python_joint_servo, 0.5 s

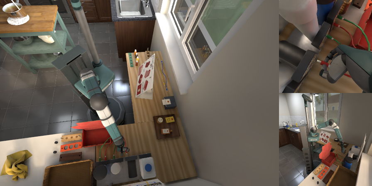R joints 22 58 95 12 124, 616 -203 846, 68 26 -69, -51 -51 -70, 2, tips 18 34 106, 19 57 107, 6 45 63. Torso joints 736. Base. Camera 661 -209 2037, -23 38 -89, 78 62 6
arm.servo_j([0.382, 1.021, 1.652, 0.216, 2.168])
arm.gripper.move(0.002)
arm.move_thumb(0.018, 0.034, 0.106)
arm.move_index(0.019, 0.057, 0.107)
arm.move_middle(0.006, 0.045, 0.063)
torso.move(0.736)
base.move(0.000, 0.000, 0.000)

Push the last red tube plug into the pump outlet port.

arm.servo_j([0.369, 1.160, 1.568, 0.116, 2.184])
arm.gripper.move(0.000)
arm.move_thumb(0.019, 0.041, 0.102)
arm.move_index(0.020, 0.049, 0.104)
base.move(0.000, 0.000, -0.001)
